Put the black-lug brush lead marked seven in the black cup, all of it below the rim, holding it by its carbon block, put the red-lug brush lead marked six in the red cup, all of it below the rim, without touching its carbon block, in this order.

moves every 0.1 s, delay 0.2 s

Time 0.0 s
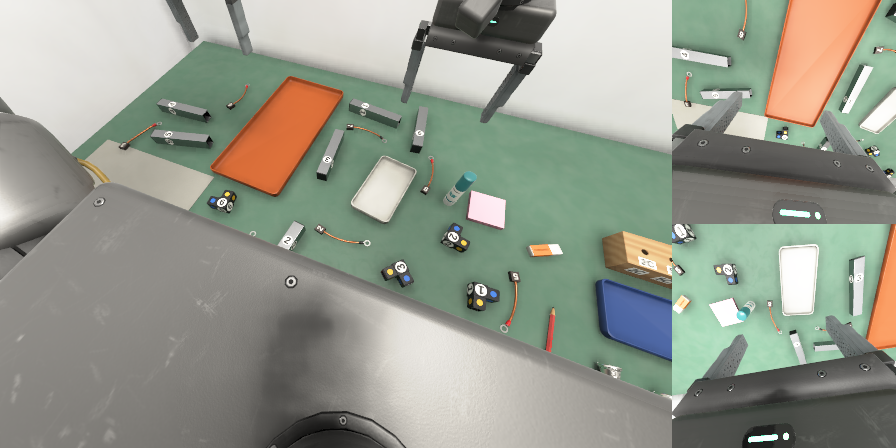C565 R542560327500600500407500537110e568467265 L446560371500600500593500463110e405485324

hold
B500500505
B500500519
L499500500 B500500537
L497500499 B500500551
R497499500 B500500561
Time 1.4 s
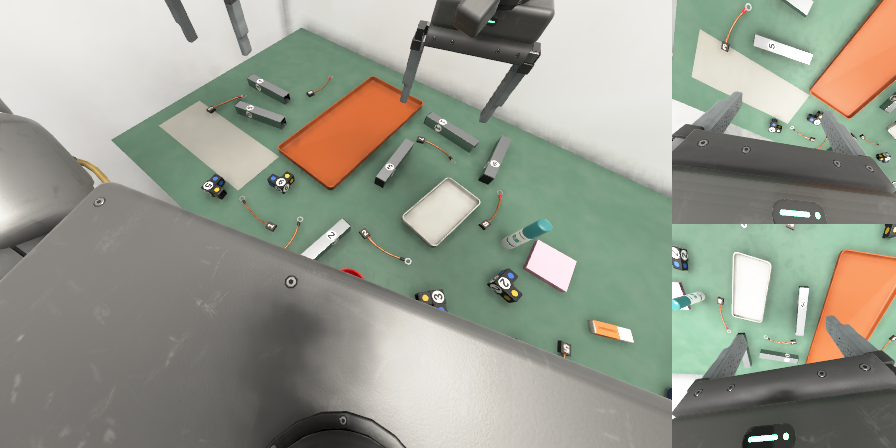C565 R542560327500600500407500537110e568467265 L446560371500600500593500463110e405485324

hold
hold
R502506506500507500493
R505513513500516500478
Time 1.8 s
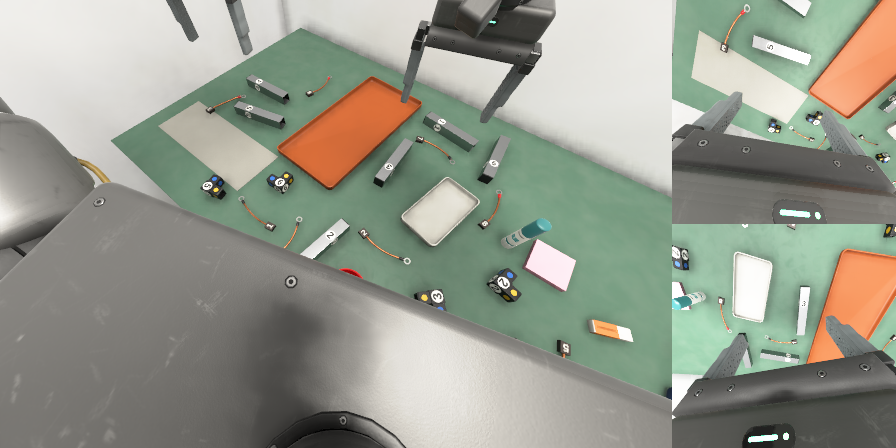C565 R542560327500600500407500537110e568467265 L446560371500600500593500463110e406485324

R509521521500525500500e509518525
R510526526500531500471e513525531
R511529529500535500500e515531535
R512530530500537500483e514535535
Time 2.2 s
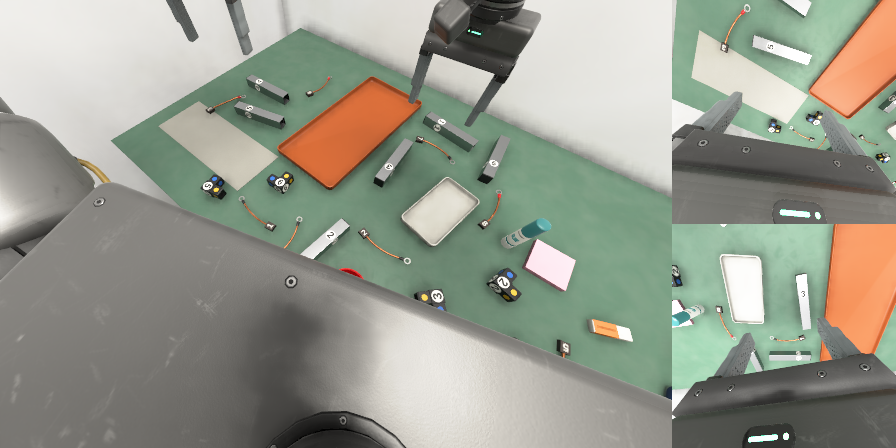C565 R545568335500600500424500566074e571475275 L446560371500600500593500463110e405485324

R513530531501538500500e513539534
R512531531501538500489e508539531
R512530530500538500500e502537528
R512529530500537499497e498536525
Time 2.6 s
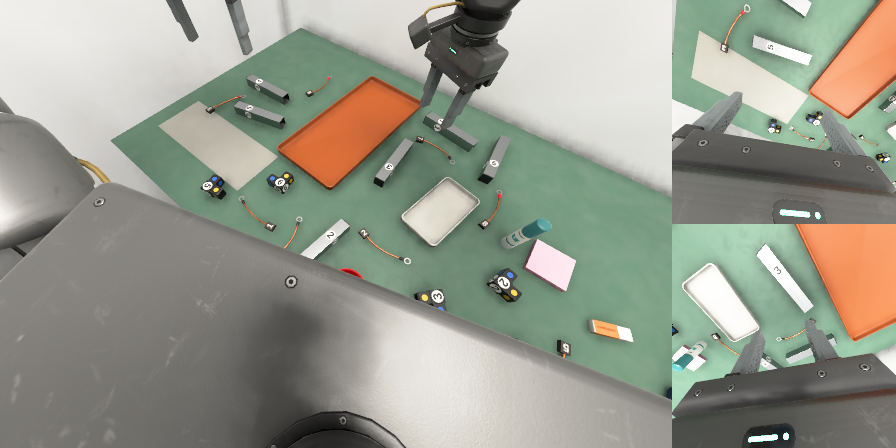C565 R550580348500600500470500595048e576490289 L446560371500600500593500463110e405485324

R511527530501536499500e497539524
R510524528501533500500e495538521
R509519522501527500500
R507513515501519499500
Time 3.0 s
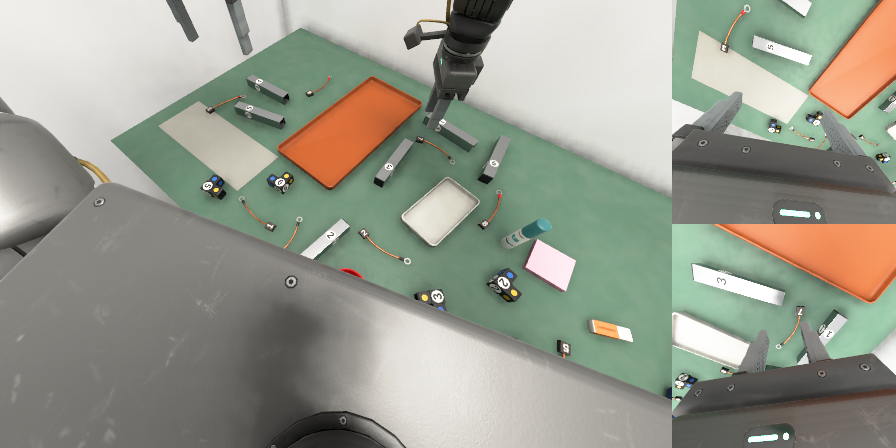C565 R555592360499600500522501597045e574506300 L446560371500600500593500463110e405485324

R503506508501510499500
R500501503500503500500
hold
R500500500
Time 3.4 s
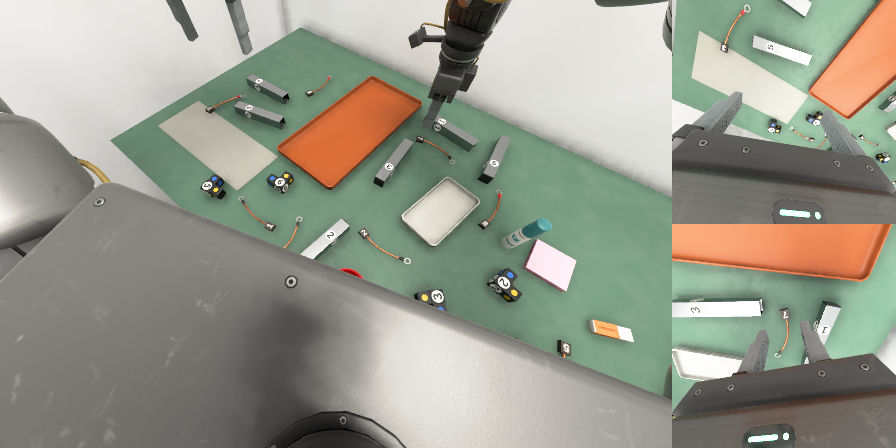C565 R557595365500600500540500592045e572512302 L446560371500600500593500463110e406485324

R501502500501499500493
R501510500
R500521500500498500491
R500529501500497500500e504522508
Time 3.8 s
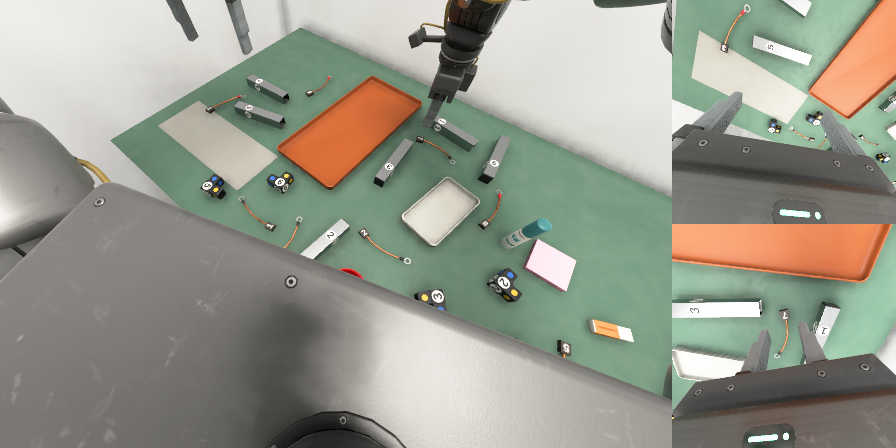C565 R557597365500600500539500592038e573513303 L446560371500600500593500463110e406485324

R500531502500497500500e504525508
R500528501
R500521500
R500512499
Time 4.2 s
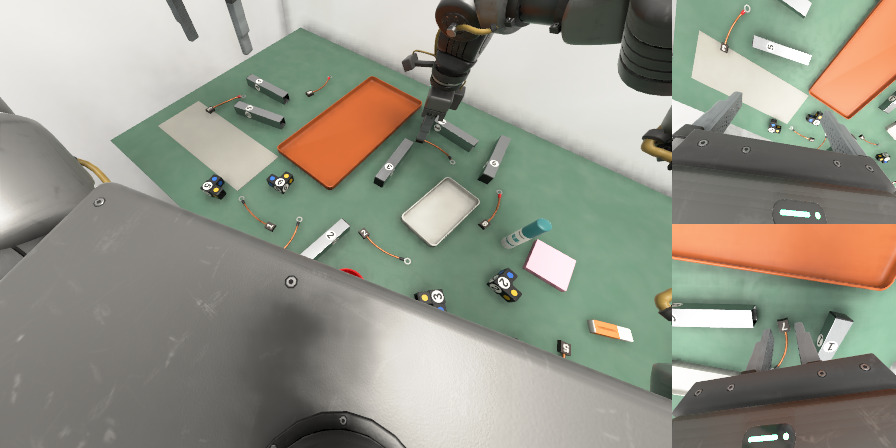C565 R557609365500600500536500593030e574522305 L446560371500600500593500463110e405485324

hold
hold
hold
R500500500500500500470
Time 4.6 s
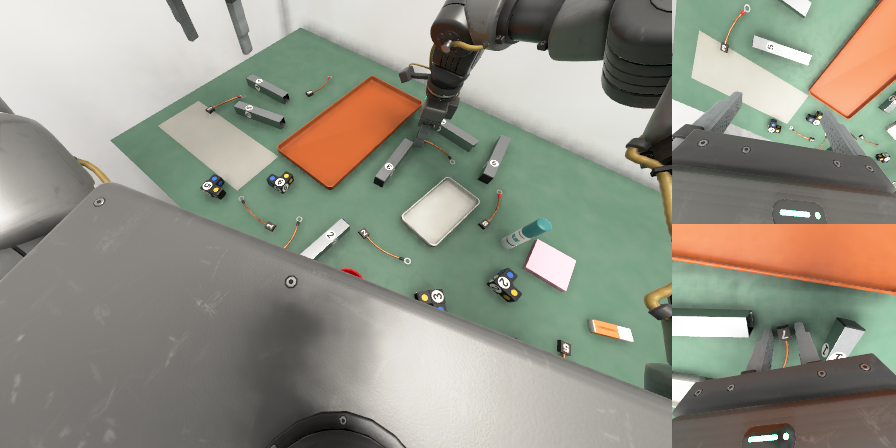C565 R557612365500600500536500593030e575524306 L446560371500600500593500463110e405485324

hold
hold
hold
hold
hold
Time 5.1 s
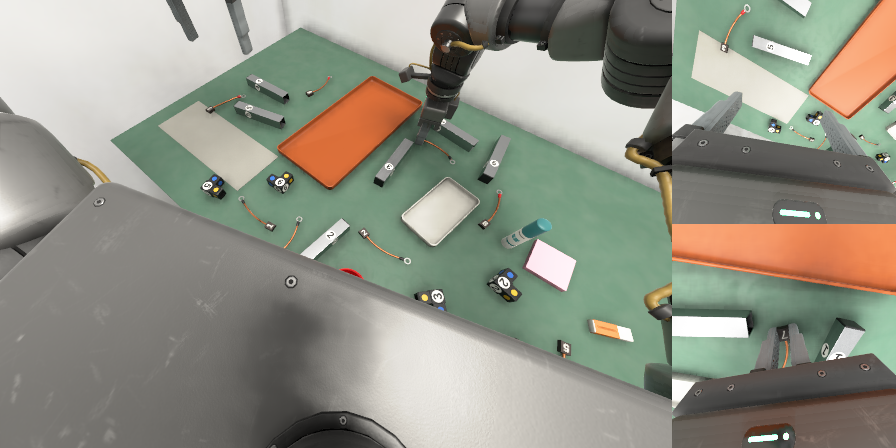C565 R557612365500600500536500593015e575524306 L446560371500600500593500463110e405485324

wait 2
R502490499
R504479498
R505467497
R506459496
R507454496
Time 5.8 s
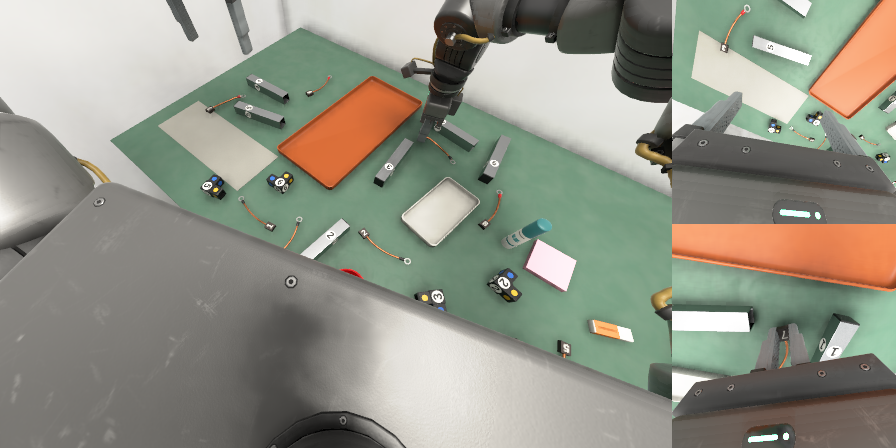C565 R558607364500600500536500593015e575518304 L446560371500600500593500463110e405485324

R507453495
R507452494
R507453492500502500500
R507459482499506500500
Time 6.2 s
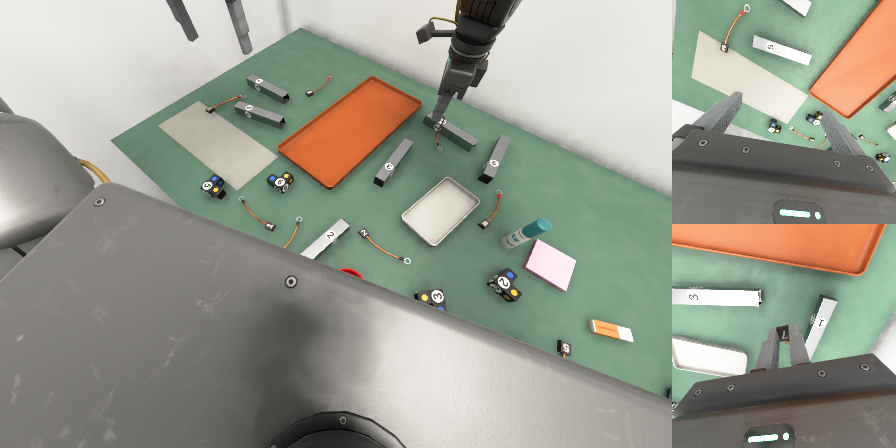C565 R561587363500600500536500593015e575506299 L446560371500600500593500463110e405485324

R505465471499511500500
R503478459499516500500
R501490451500519500500e543479473
R500497447500521500500e542480471
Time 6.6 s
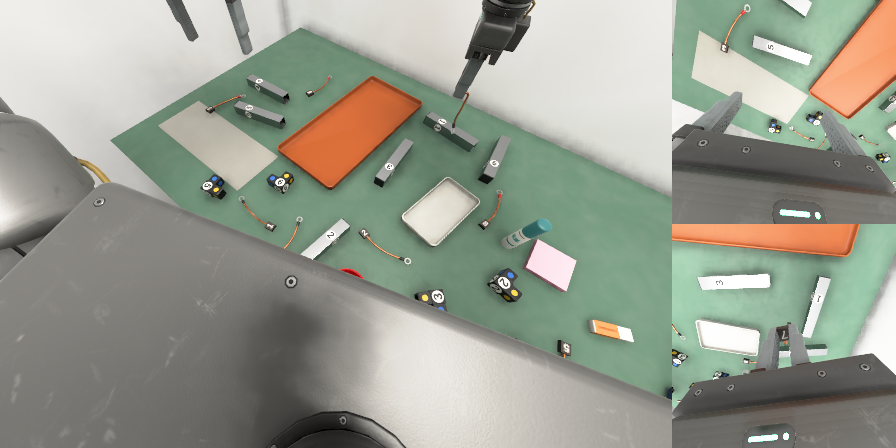C565 R563571354500600500546500589015e584494291 L446560371500600500593500463110e406485324

R499499447499522500500e536484471
R498501447499522501500e534491474
R498501447499521501500
R499500446499521500500
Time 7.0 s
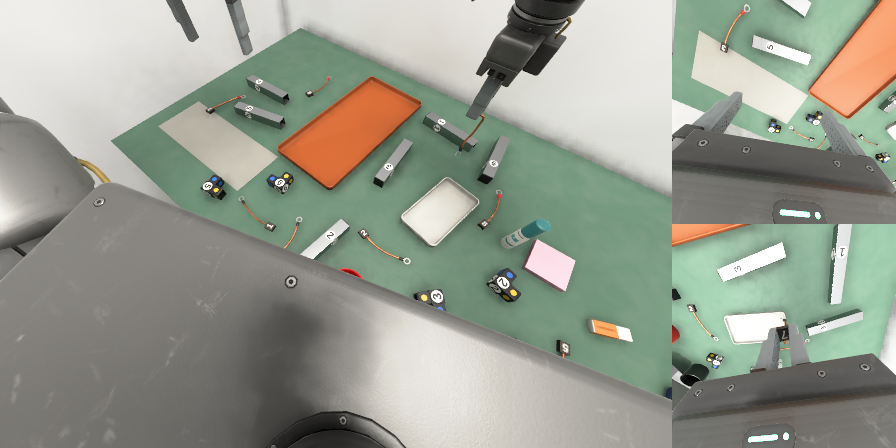C565 R563570332500600501571499571015e600488279 L446560371500600500593500463110e405485324

R499501447499522500500
R499501449499521500500
R499501454499519501500
R499500463499515501500e514496483
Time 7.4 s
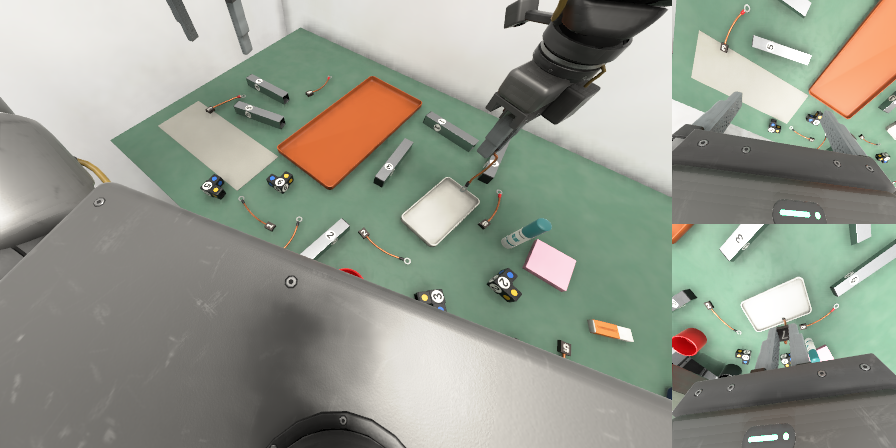C565 R562570310500600501589499546015e611487270 L446560371500600500593500463110e405485324

R499500474499511500500
R499501485499506500500
hold
hold
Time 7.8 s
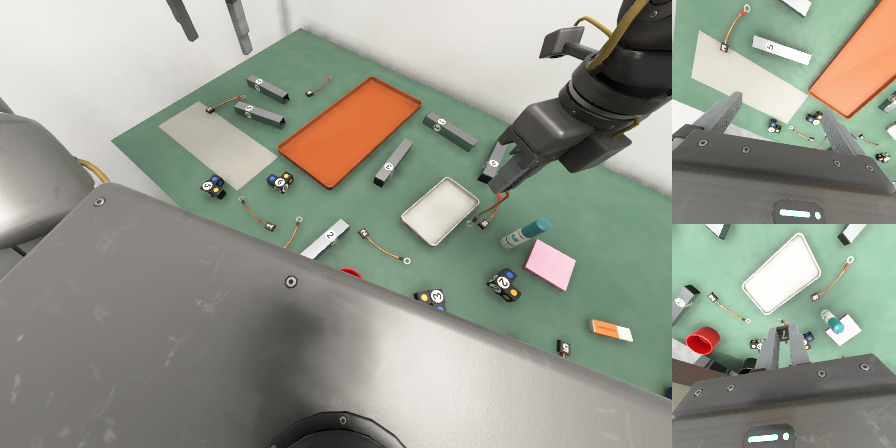C565 R562570296500600500596500527015e615486265 L446560371500600500593500463110e405485324

hold
hold
hold
B497500501
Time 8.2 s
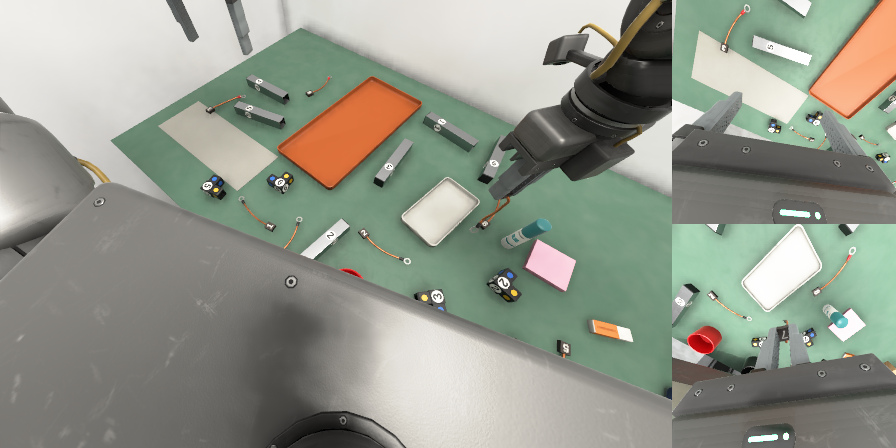C565 R562570295500600500596500527015e615486264 L446560371500600500593500463110e405485324

B488500503
B475500506
B462500509
B452500511
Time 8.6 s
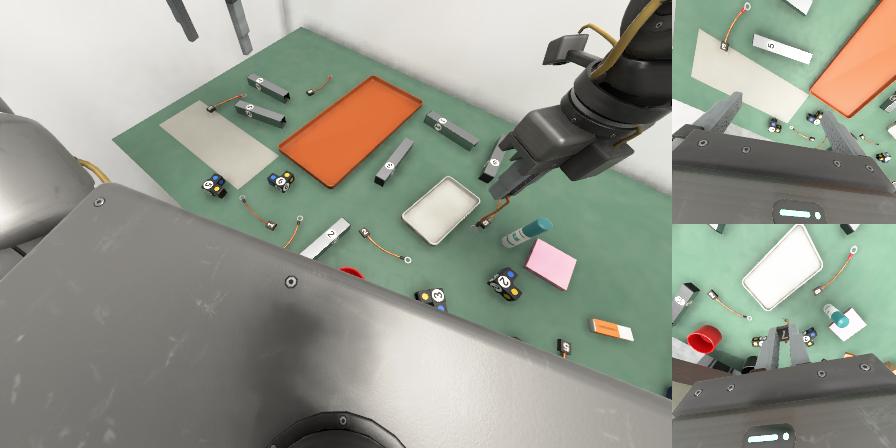C565 R562570295500600499596501527015e614486262 L446560371500600499593500463110e404485321

L499498497 B444499513
B440499515
B438499514
B437499513
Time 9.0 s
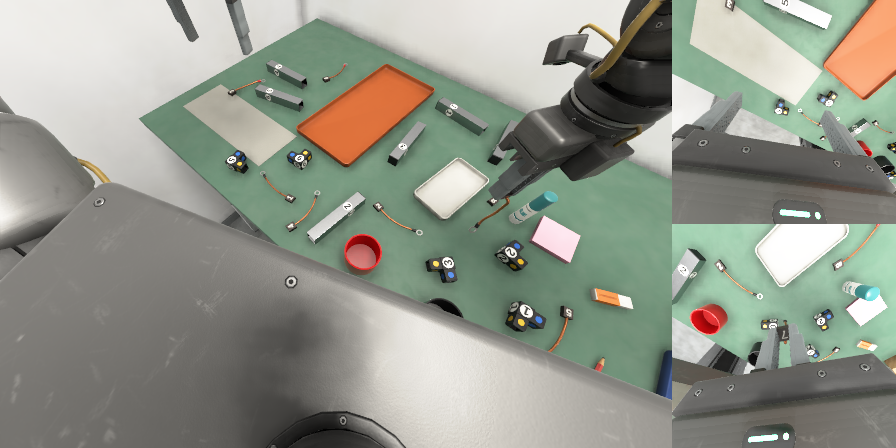C565 R562570296500600500596500527015e614486262 L446560371500600500593500463110e404485321

B442499512
B449499511
B458500509
B470500506
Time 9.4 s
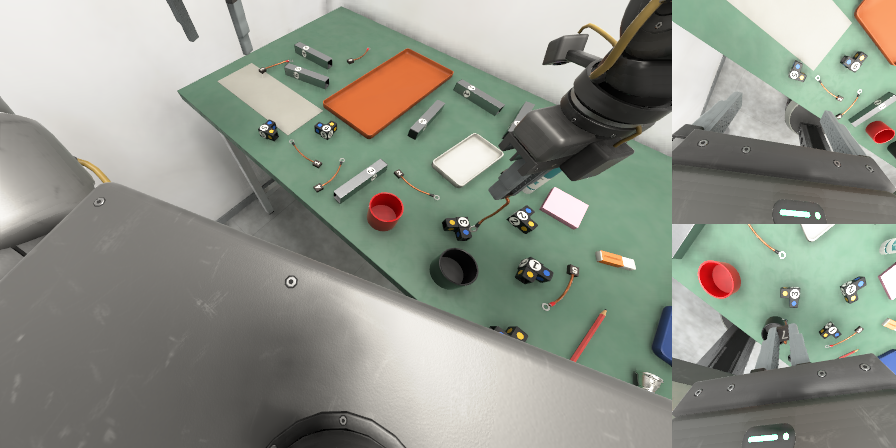C565 R562570296500600500596500527015e615486263 L447560372500600500593500463110e404485322

B483500504
hold
hold
hold
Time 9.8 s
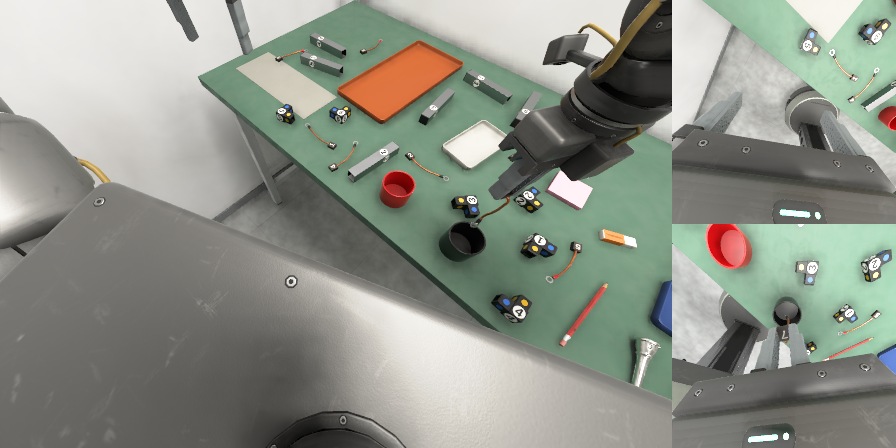C565 R562570296500600500596500527015e616486265 L447560372500600500593500463110e406485325

hold
hold
hold
hold
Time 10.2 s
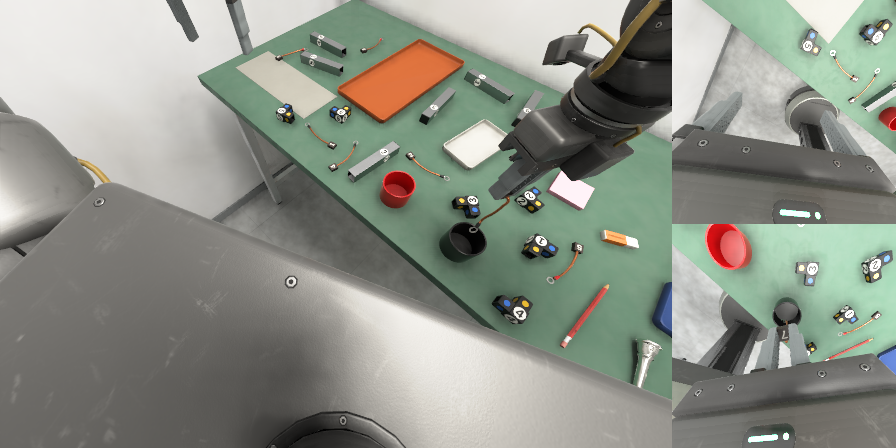C565 R562570296500600500596500527015e615486264 L446560371500600500593500463110e405485324

hold
hold
hold
R502508496
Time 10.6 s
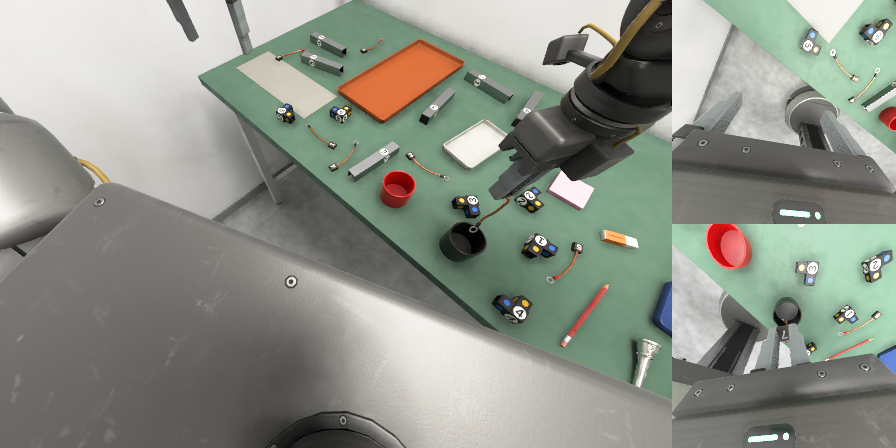C565 R562570295500600500596500527015e615486264 L446560371500600500593500463110e405485324

R503518493
R503527494
R502532496
R501534496
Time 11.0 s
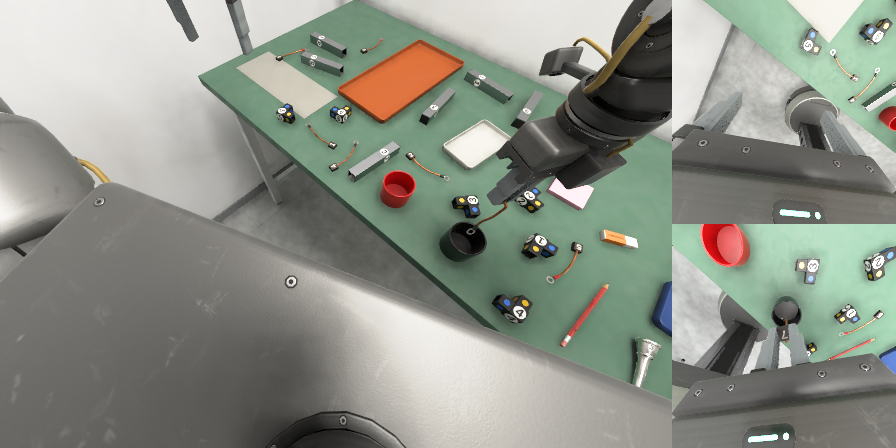C565 R563575294500600500596500527015e617490267 L446560371500600500593500463110e405485324

R501532496
R501529494e501516513
R502526493
R502524494
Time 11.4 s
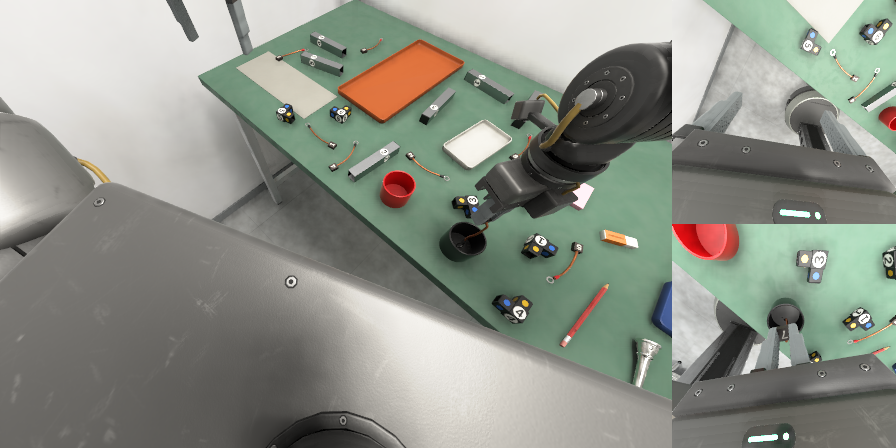C565 R563589292500600500596500527015e618498274 L446560371500600500593500463110e405485324

R501524495
R501523497
R500522499
R500520500
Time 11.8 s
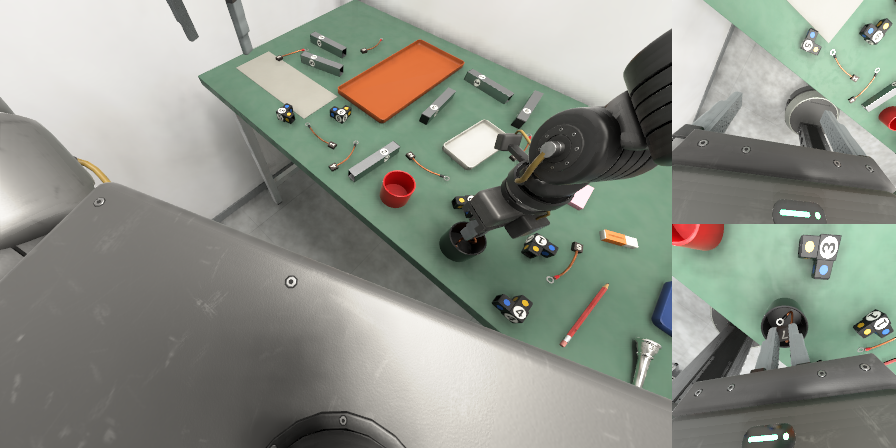C565 R564599290500600500596500527015e619505279 L446560371500600500593500463110e405485324

R500518500
R500511500
hold
hold
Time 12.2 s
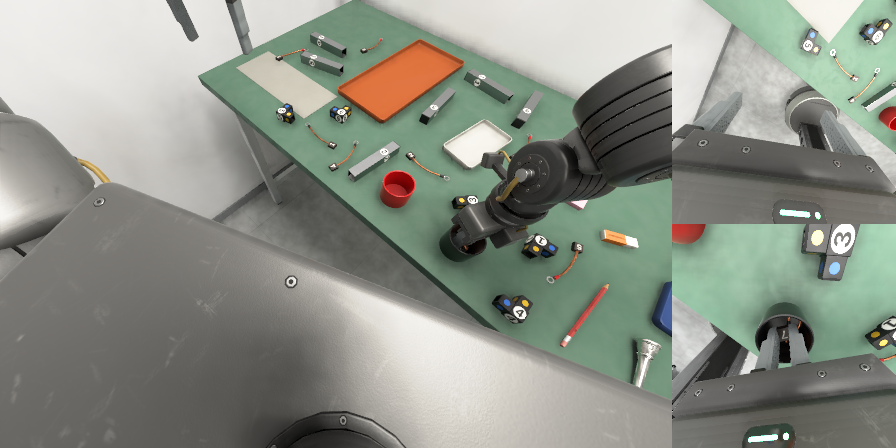C565 R564608290500600500596500527015e618511283 L446560371500600500593500463110e405485324

hold
R500500500500500500510
R500500500500500500507
hold
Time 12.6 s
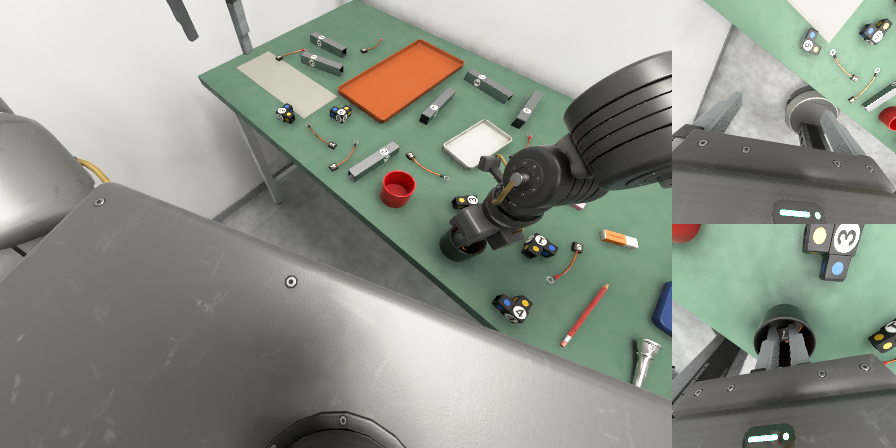C565 R564608290500600500596500527015e618511283 L446560371500600500593500463110e405485324

hold
R500498500
R500489500
R501478500e500478487
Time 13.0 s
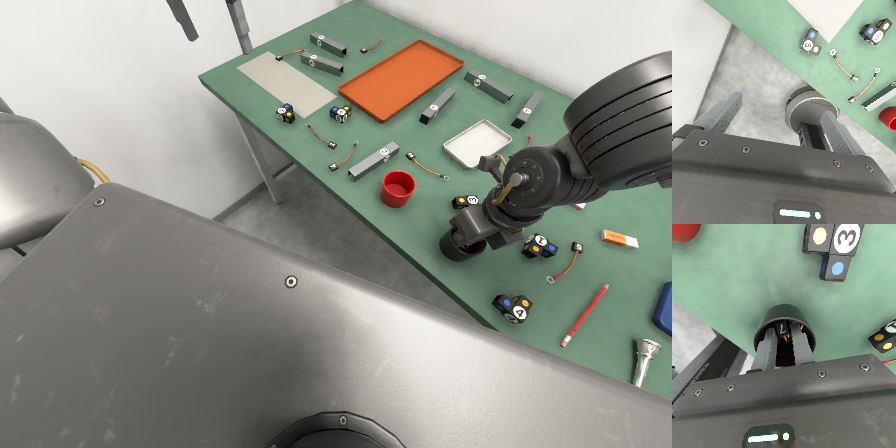C565 R564608290500600500596500527022e618511283 L446560371500600500593500463110e405485324

R500466499
R500457499
R500454500
R500455500
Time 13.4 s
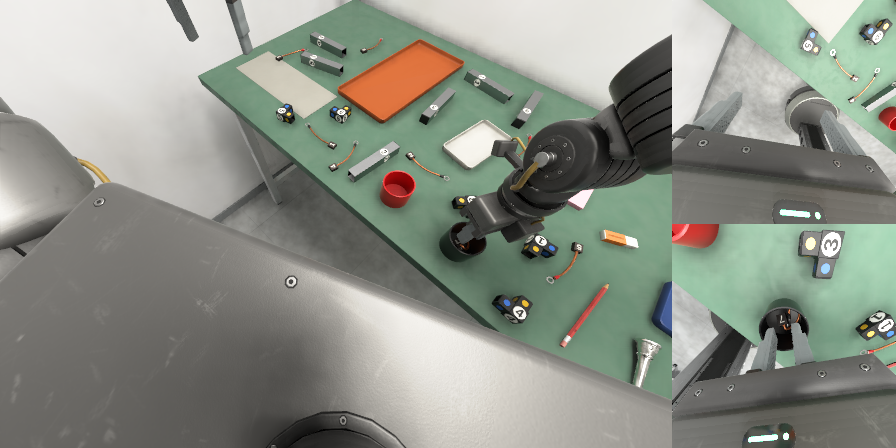C565 R564595290500600500596500527022e619500275 L446560371500600500593500463110e406485324

R500463500
R500473500
R500486500
hold
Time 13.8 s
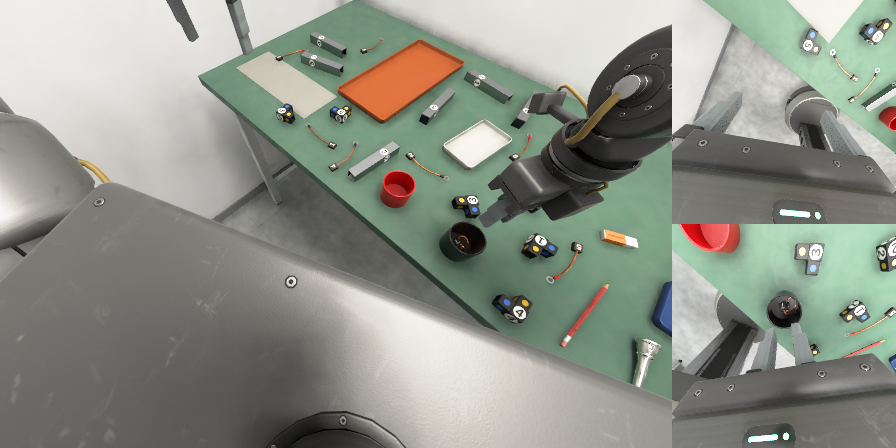C565 R564579290500600500596500527022e619491266 L446560371500600500593500463110e406485324

hold
hold
B501500503
B504500512
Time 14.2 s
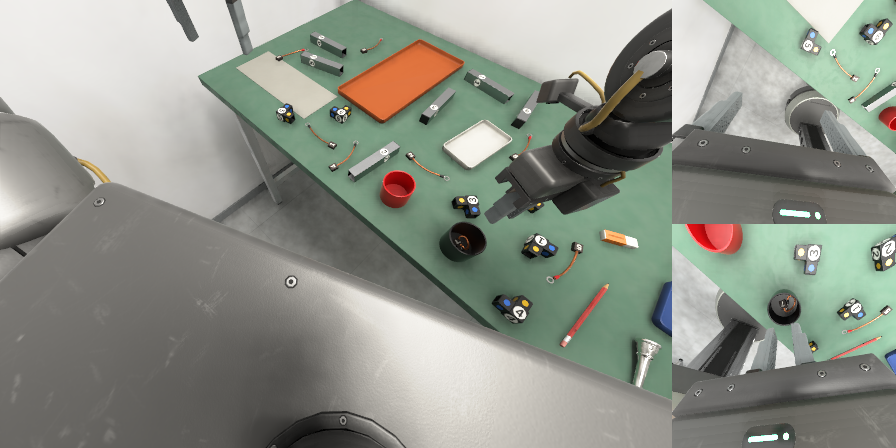C565 R564578290500600500596500527022e619490265 L446560371500600500593500463110e405485324

B509500525
R499500502 L499501501 B515500537
B519501549
L498501501 B523501559
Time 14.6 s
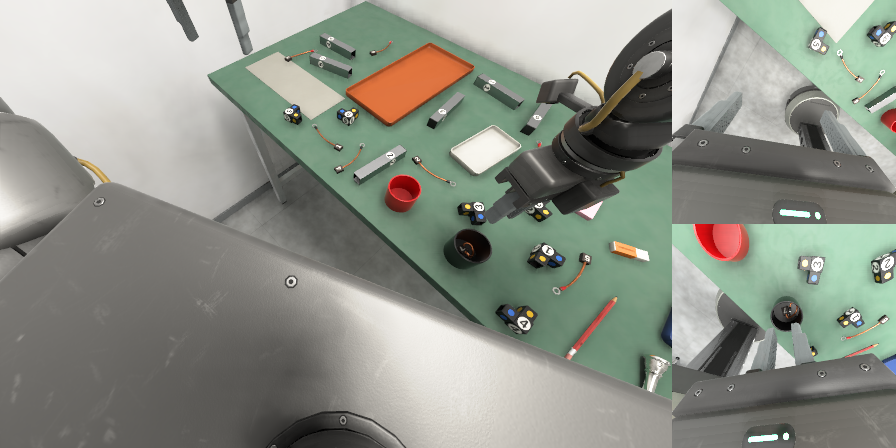C565 R564577290500600500596500527022e619490266 L446560372500600500593500463110e405485325

B525501565
B528502571
B529502575
R499500501 B529502575
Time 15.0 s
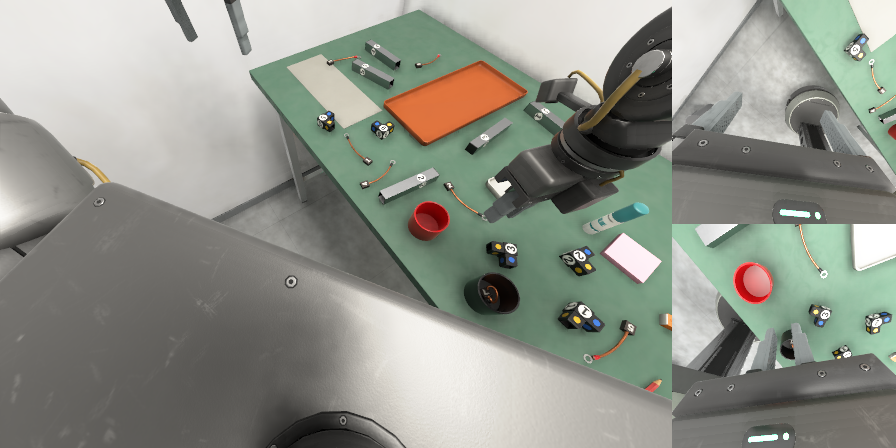C565 R564577290500600500596500527022e619490266 L446560371500600500593500463110e405485324

B528502573
B527502571
B525502565
B522501555
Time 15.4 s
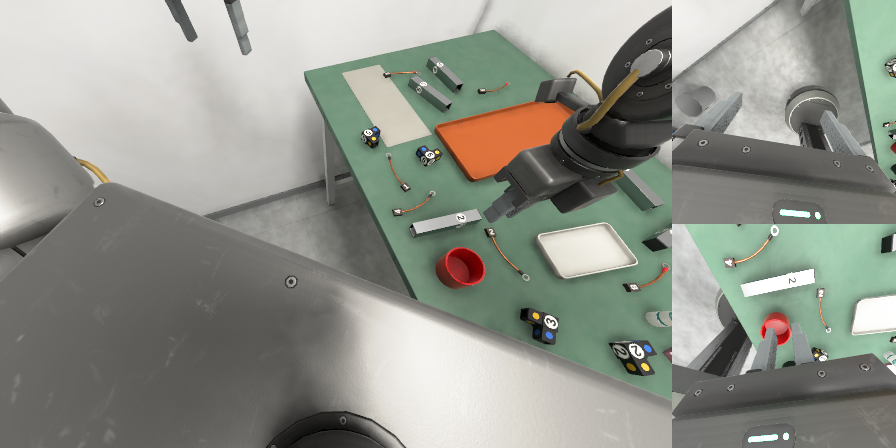C565 R564578290500600500596500527022e619490265 L446560371500600500593500463110e405485324

B518501546
L501499499 B514501535
L501499499 B509501523
R501500498 B505500510
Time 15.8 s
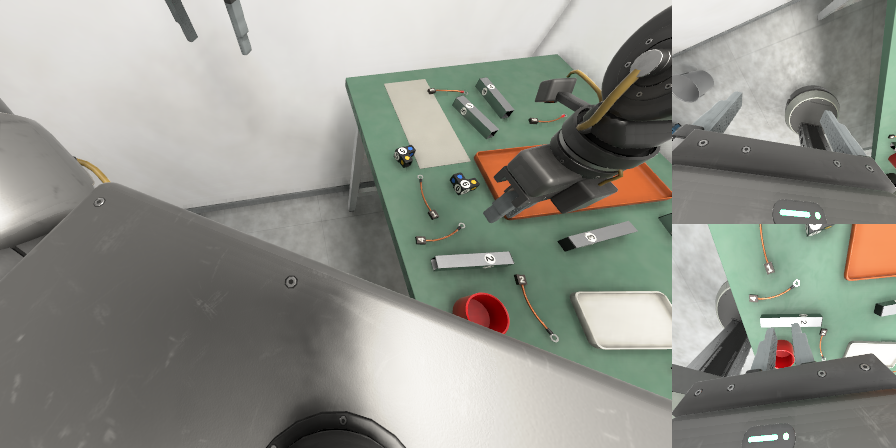C565 R564578290500600500596500527022e619490265 L446560371500600500593500463110e405485323

L502499499 B507500502
B518500499
R501500501 B533500499
B546500498
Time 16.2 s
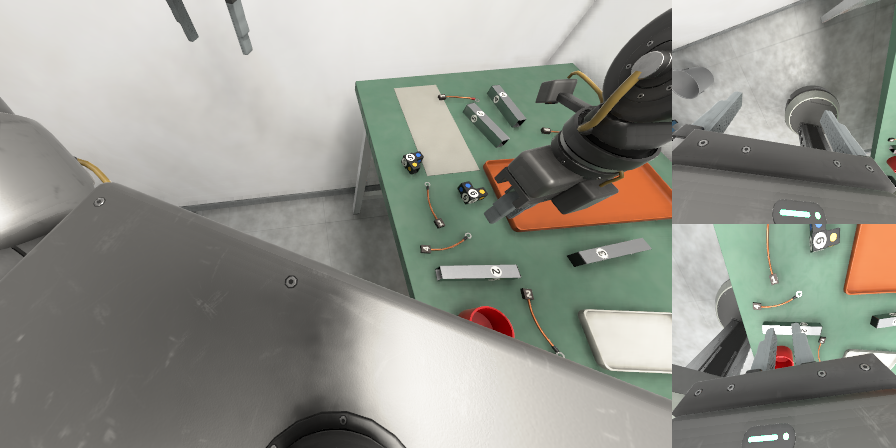C565 R564577290500600500596500527022e620490267 L447559372500600501593500463110e406485326

B554500498
B558500498
L500499499 B559500498
B555500499
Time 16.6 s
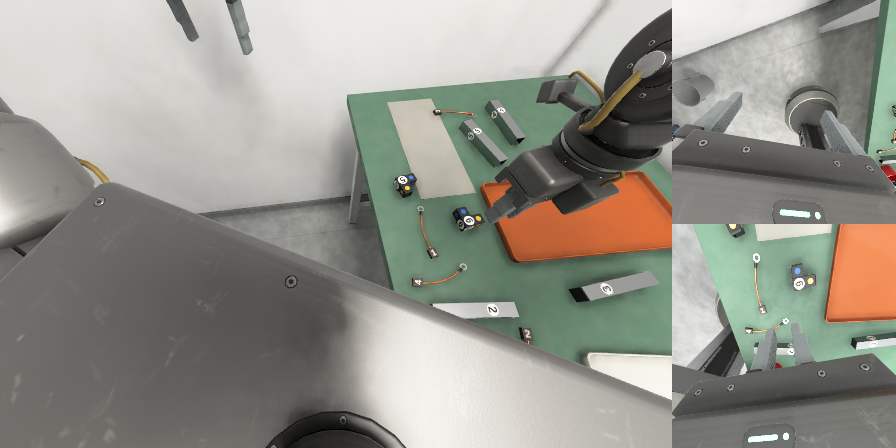C565 R564578290500600500596500527022e619490265 L447560371500600500593500463110e405485324

B548500499
B537500499
B524500500
hold
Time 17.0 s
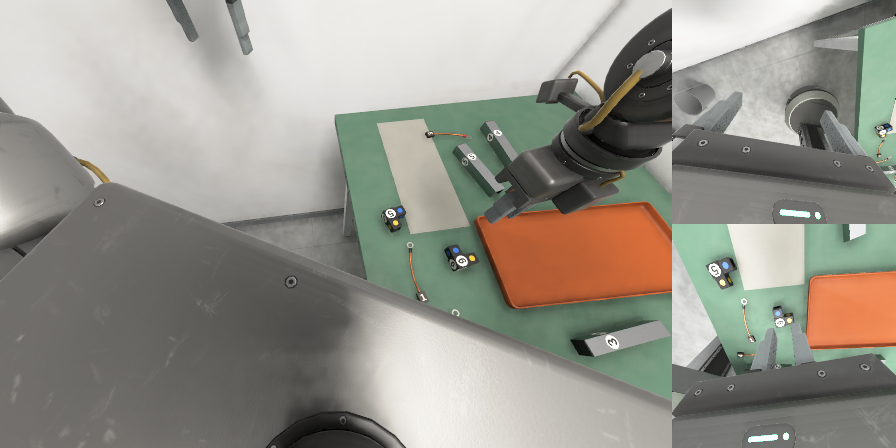C565 R564578290500600499596500527022e619490264 L446560371500600500593500463110e405485323

hold
hold
hold
hold
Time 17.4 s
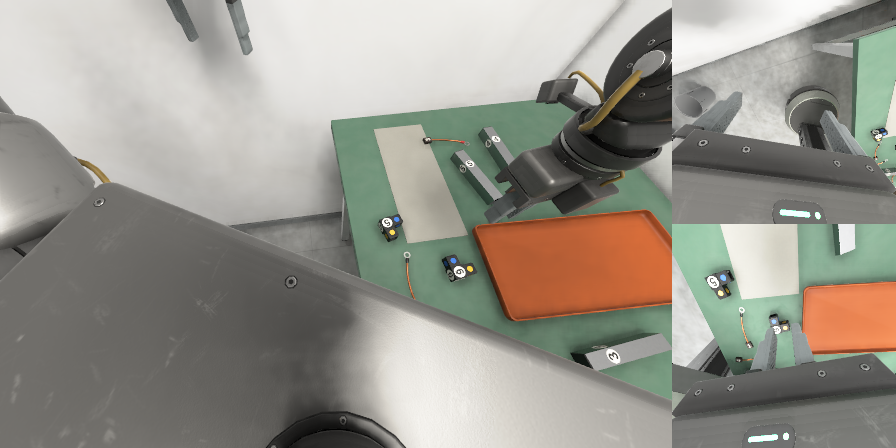C565 R564577290500600500596500527022e619490266 L447560372500600500593500463110e406485325

hold
hold
R501500500
R509501504500504500500
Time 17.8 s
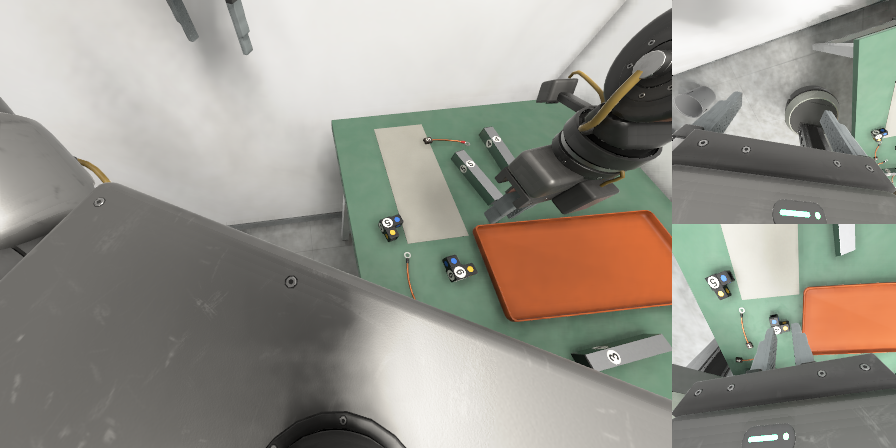C565 R564578290500600500596500527022e619490265 L446560371500600500593500463110e405485324

R518502510500508500504
R529504516500513500500
R538505520500517500507e518510489
R544505523500520500500e514504485
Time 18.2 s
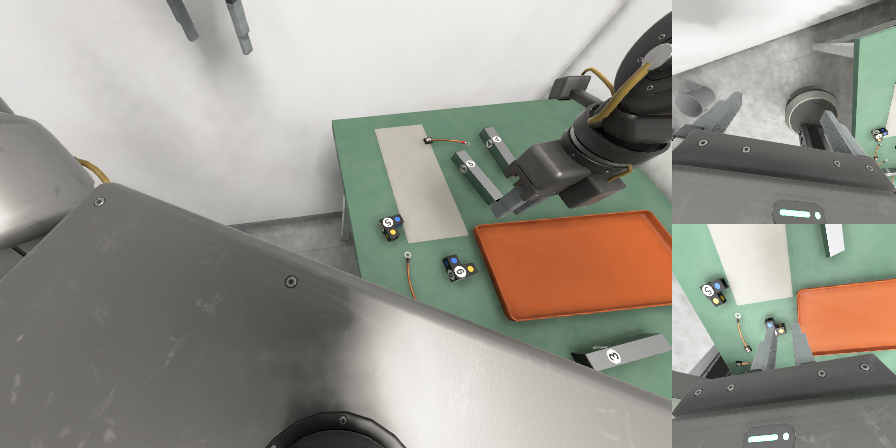C565 R571578294500600500599500516026e624493263 L446560371500600500593500463110e406485324

R546505525500521500503e512504487
R546505525501521499500e512508492
R546506525501521499503e510509496
R546506525500521499500e504503497
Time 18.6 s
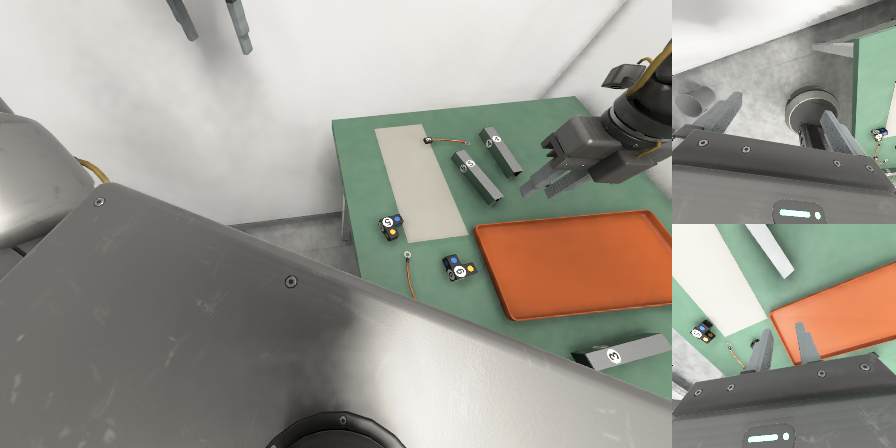C565 R590581304499600499599501486032e630496258 L446560371500600500593500463110e406485324

R547506526500521499504e501502500
R547505526501521499500e502506504
R546505526501521499503e503510507
R547506525500521499500e501511511
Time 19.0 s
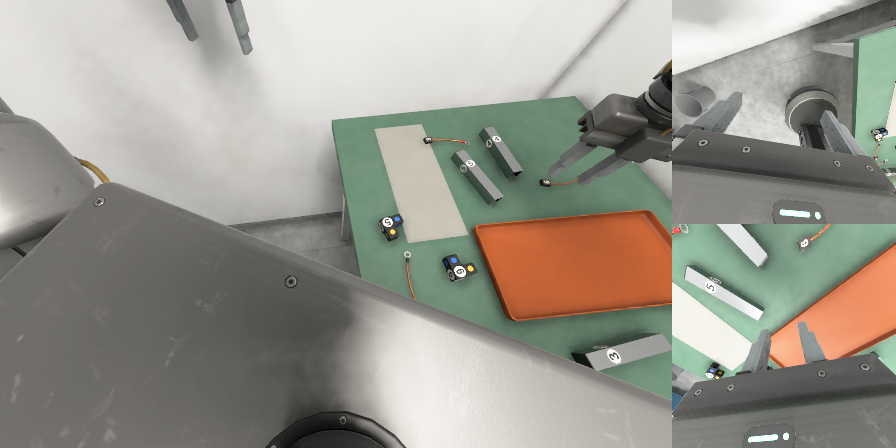C565 R609583315499600499590500457039e631498258 L446560371500600500593500463110e406485324

R546507525500521499500e498512515
R546509526501521499500e496514518
R545511525501521499503
R542515523500519499500
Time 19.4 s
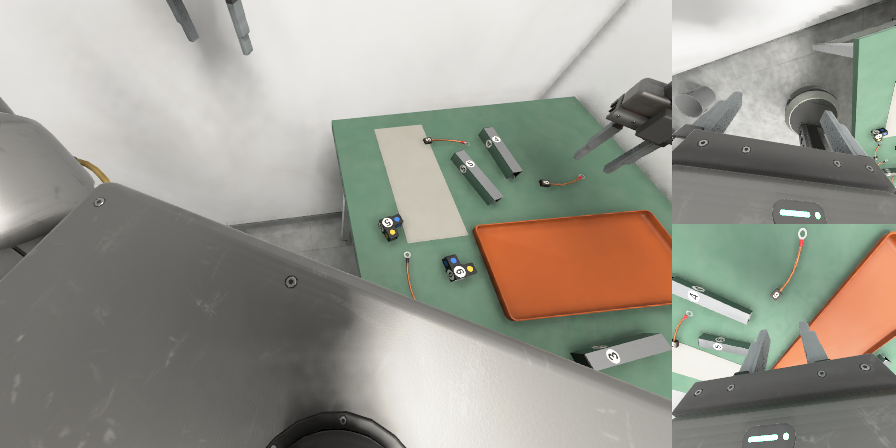C565 R629586325499600499573500432042e631503264 L446560371500600500593500463110e405485324

R537519521500517499500
R528519517501513499500
R519515512501508499500
R509508506501504500500
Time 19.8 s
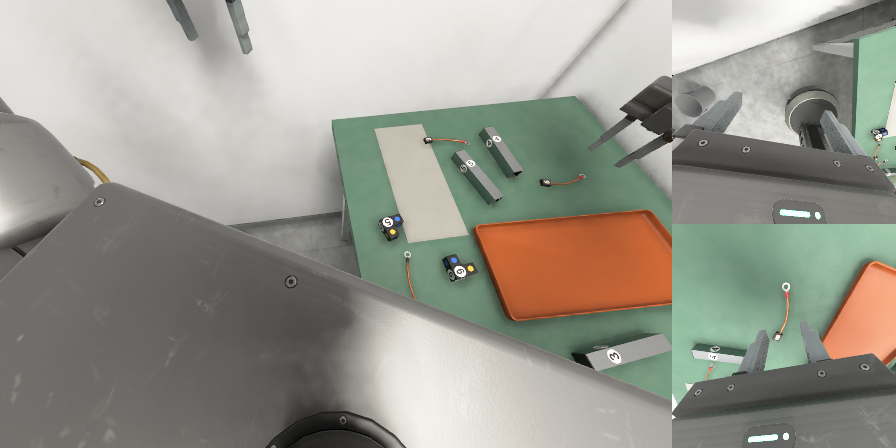C565 R644593333500600499554500416045e628512274 L446560371500600500593500463110e405485324

hold
hold
R500499500500500499500
R500501500500500499490
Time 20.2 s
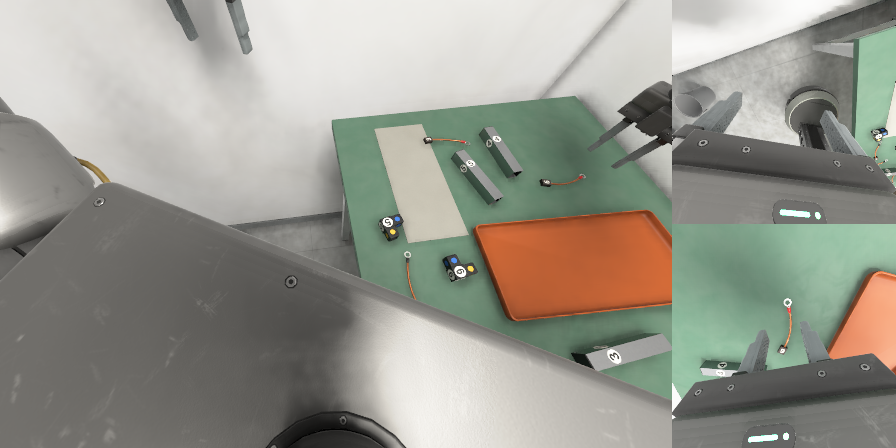C565 R647595335499600500551500414045e628515276 L446560371500600500593500463110e406485324

R502510498
R504521496500500500479
R506529495
R506532496
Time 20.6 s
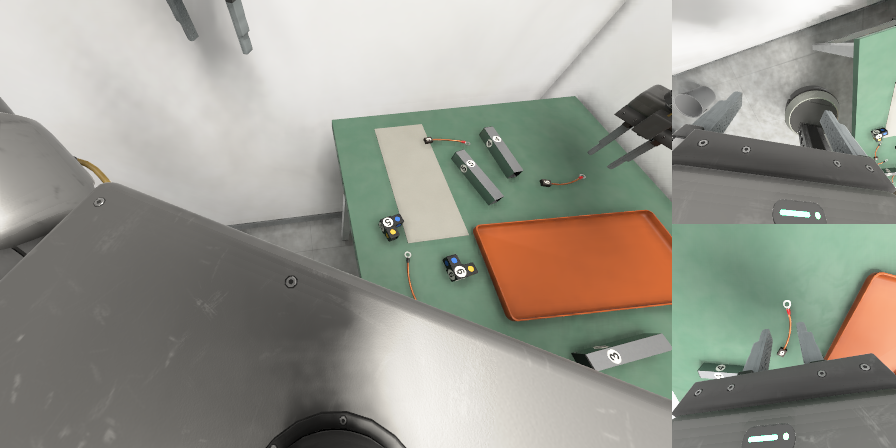C565 R648599334500600500551500414023e629517275 L447560371500600500593500463110e406485324

R503528497
R500521499e506517501
R500511500500499500500
hold
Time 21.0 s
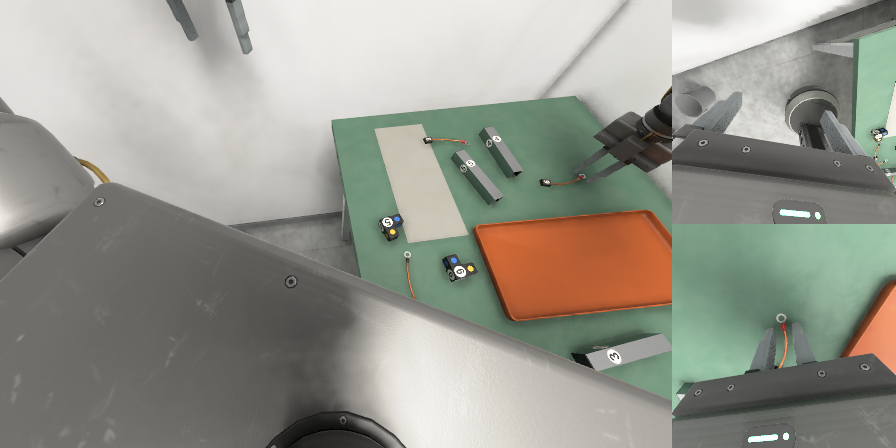C565 R649611333500600500551500414024e632524275 L446560371500600500593500463110e405485324

R500500500
hold
R500500500500500500476
hold
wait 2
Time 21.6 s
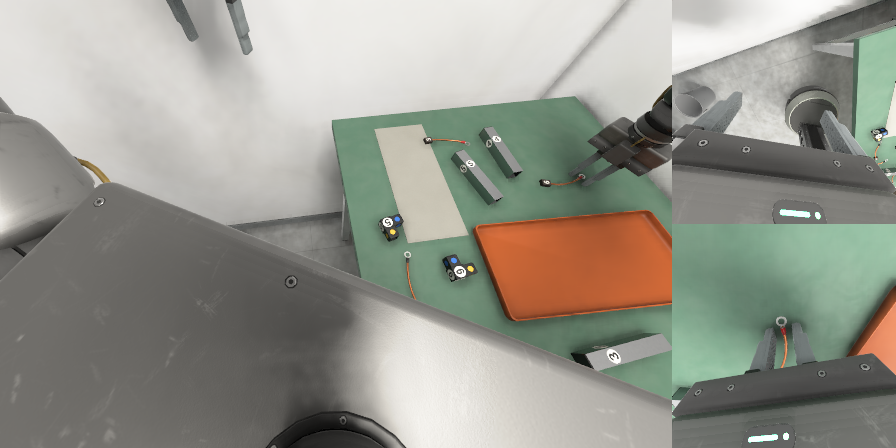C565 R649612333500600500552500414022e633526276 L446560371500600500593500463110e405485324

hold
hold
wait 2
R498490499
R496478498
